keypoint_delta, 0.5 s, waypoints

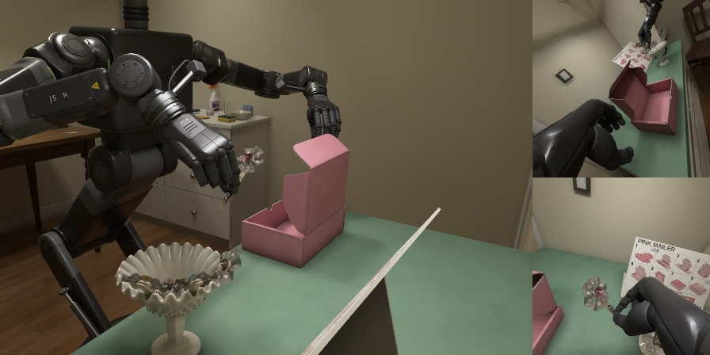R -56 215 652, 33 91 25, 71 -6 -70, 0, tips 15 39 124, 16 56 125, 6 45 63, -10 43 56, -22 42 51. L 150 227 1123, 5 95 -30, -13 31 94, 40, tips 15 -19 124, 21 -75 125, 4 -74 125, -12 -75 122, -28 -77 109. Base. Camera 1209, 1 29 96, 100 -3 0

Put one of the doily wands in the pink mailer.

R581539711448521436454519445t501510496i502490496m500500500r500500500l500500500 L501500501499502503500499495t500501500i500501500m500500500r500500500l500500500 B500500500
